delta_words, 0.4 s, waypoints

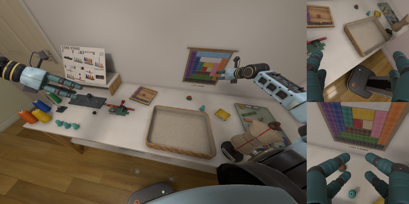R 451 379 595, -6 61 79, 100 0 7, 24, tips 19 -20 131, 19 20 131, -19 20 131, -19 -21 131. L -310 263 312, 69 68 24, 63 -41 -66, 112, tips 19 66 131, 19 -66 131, -19 -66 131, -19 66 131. Base. Camera 698, 0 73 68, 100 0 0

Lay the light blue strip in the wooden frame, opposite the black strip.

R left 1 up 1 near 1 tipaway 0 close 1i500500500m500501500 L left 1 tipaway 0 B423429423
